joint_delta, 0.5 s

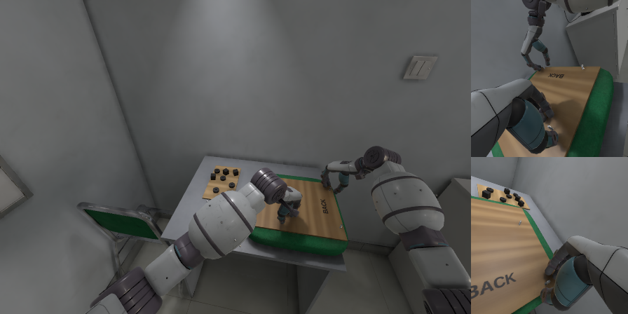R joints 58 31 -7 70 52 -73 -35, 851 -433 835, 1 1 -100, 87 49 1, 30, tips 21 33 153, 30 83 155, 6 83 154. L joints 61 7 -51 93 30 -74 10, 691 -196 836, 0 -1 -100, -69 72 0, 29, tips 21 -33 153, 30 -83 154, 6 -83 154. Torso joints 482. Base. Head 0 35. Camera 203 0 1462, 81 0 -58, 0 -100 0

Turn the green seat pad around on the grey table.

R499499499495500504497501t500500500i500500500m500500500 L497500499497498505498501t500500500i500500500m500499499 B500500500
